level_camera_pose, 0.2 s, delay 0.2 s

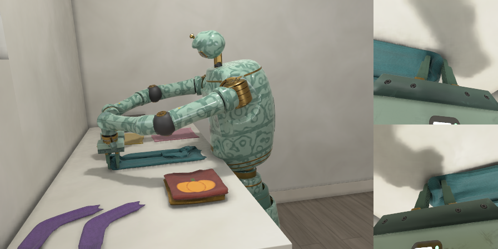R -384 465 1499, 2 99 -14, 99 0 15, 27. L -355 464 1350, -3 99 15, -99 -1 -14, 26. Base. Camera 1282, -1 22 98, 100 6 0
R404616625502599486599500515027 L411616587497599515401499486026 B500500500

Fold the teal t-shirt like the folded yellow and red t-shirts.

R405617625502599486599500515016 L412617588497599515401499486017
